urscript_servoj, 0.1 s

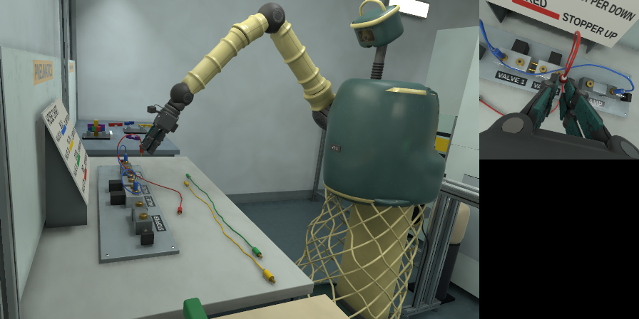R joints 139 1 4 96 -20 -14 20, 910 -201 171, 51 -2 -86, -1 -100 2, 14. Torso joints 630. Camera 1125 1015 448, -43 -87 -24, -90 42 10
servoj([2.4237, 0.0134, 0.0616, 1.6726, -0.3572, -0.2366, 0.3547])
rq_move(224)
set_torso([0.630])

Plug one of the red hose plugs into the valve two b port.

servoj([2.3574, 0.0130, 0.0565, 1.5997, -0.3494, -0.2207, 0.3595])
rq_move(254)
